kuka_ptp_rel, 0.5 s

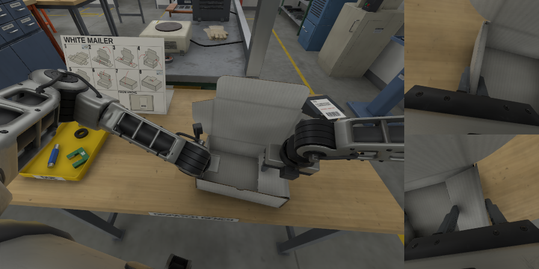R joints 94 35 -119 116 -115 64 -92, 407 -123 866, 25 0 -97, 2 -100 0, 59. L joints 74 31 -113 119 31 -77 105, 402 95 824, 51 2 -86, 3 -100 0, 9. Torso joints 430. Base. Head 16 49. Camera 114 21 1301, 64 18 -75, 27 -96 0

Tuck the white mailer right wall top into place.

R: PTP_REL {A1 -6.89, A2 2.86, A3 -5.27, A4 6.17, A5 -30.81, A6 2.67, A7 16.50}
R: GRIP(28.0)
L: PTP_REL {A1 0.00, A2 0.02, A3 0.00, A4 -0.02, A5 0.00, A6 0.05, A7 -0.02}
L: GRIP(0.0)
